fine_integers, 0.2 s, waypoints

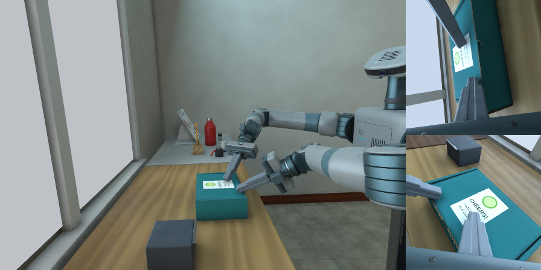R 660 -16 908, 49 61 -62, 79 -62 1, 0. L 621 85 905, 82 -31 -49, -52 -2 -85, 0. Base. Camera 725 885 1248, 2 -98 -18, -100 -1 -5
65951,-1597,90786,-22778,-11120,-11021,0,62147,8531,90513,-15288,17942,-12184,0,0,0,0

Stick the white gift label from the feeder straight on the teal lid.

64453,-1724,90122,-22910,-11156,-10799,370,62221,8648,90213,-15382,17978,-12048,144,-10,0,-1
